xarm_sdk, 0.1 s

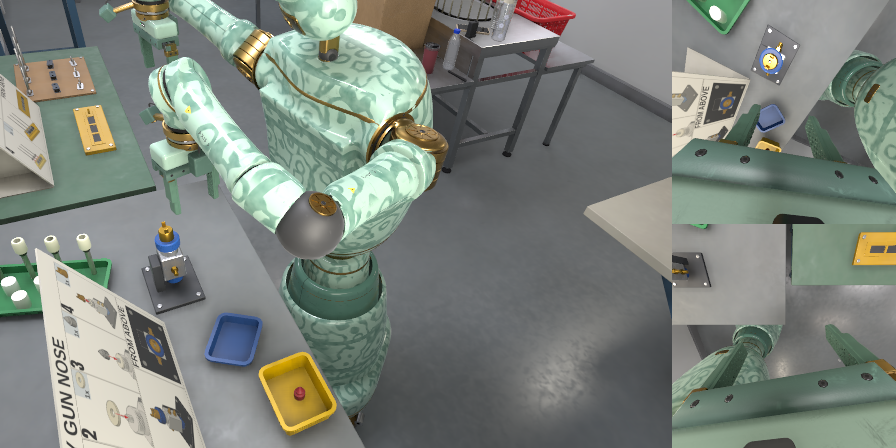R 298 -311 314, 0 1 -100, 0 -100 -1, 110. L 421 40 250, 1 0 -100, -100 -3 -1, 64. Base. Camera 719 691 821, -53 -53 -66, -75 65 9
right.set_servo_cartesian([298.5, -310.5, 314.2, -179.6, 0.2, 0.0])
right.set_gripper_position(850)
left.set_servo_cartesian([420.9, 39.9, 250.3, -179.6, 0.1, -88.1])
left.set_gripper_position(493)
base.move(0.0, 0.0, 0.0)

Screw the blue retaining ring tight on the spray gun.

finish()
